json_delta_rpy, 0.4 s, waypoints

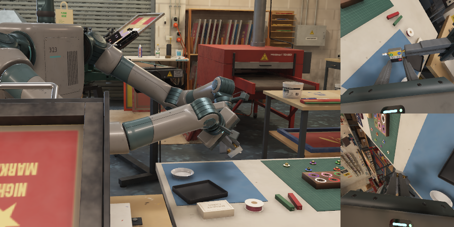R 741 110 132, 12 83 -55, -54 -41 -73, 7. L 708 136 90, 26 -56 -79, -11 -83 55, 40. Camera 1078 -1106 502, -42 88 -21, 90 43 2

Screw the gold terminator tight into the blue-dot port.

{"right": {"position": {"x": -0.9, "y": -3.4, "z": 2.4}, "rotation": {"roll": -0.1, "pitch": 0.0, "yaw": 0.0}, "grip": 0.17}, "left": {"position": {"x": 0.4, "y": -0.4, "z": 0.4}, "rotation": {"roll": -0.1, "pitch": -0.2, "yaw": 0.2}, "grip": 0.01}}
